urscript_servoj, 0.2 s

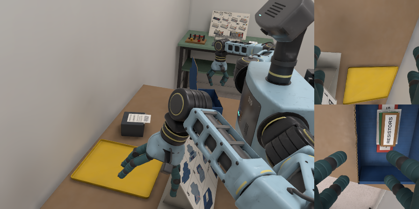R joints 89 131 -96 84 91 -83 -53, 101 -698 172, 0 0 -100, 99 10 0, 48, tips 19 -32 130, 19 32 131, -19 32 131, -19 -32 131. L joints 128 77 -104 137 -85 89 60, 392 251 328, 35 0 -94, 94 0 35, 112, tips 18 66 131, 19 -65 131, -19 -66 131, -19 66 131. Torso joints 739. Base. Camera 354 719 795, 5 -87 -49, -100 -8 4
servoj([1.5559, 2.2874, -1.6804, 1.4722, 1.5937, -1.4518, -0.9176]) # right
rq_move(146) # right
set_thumb([0.019, -0.032, 0.130]) # right
set_index([0.019, 0.032, 0.131]) # right
set_middle([-0.019, 0.032, 0.131]) # right
set_ring([-0.019, -0.032, 0.131]) # right
servoj([2.2358, 1.3428, -1.8194, 2.3986, -1.4892, 1.5574, 1.0449]) # left
rq_move(0) # left
set_thumb([0.018, 0.066, 0.131]) # left
set_index([0.019, -0.065, 0.131]) # left
set_middle([-0.019, -0.066, 0.131]) # left
set_ring([-0.019, 0.066, 0.131]) # left
set_torso([0.739])
set_base([0.000, 0.000, 0.0000])

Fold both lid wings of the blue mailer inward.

servoj([1.5571, 2.2853, -1.6821, 1.4673, 1.5949, -1.4514, -0.9202]) # right
rq_move(144) # right
servoj([2.2363, 1.3394, -1.8190, 2.3990, -1.4890, 1.5578, 1.0482]) # left
set_thumb([0.018, 0.066, 0.132]) # left
set_index([0.019, -0.066, 0.131]) # left
set_base([-0.023, -0.027, 0.0046])
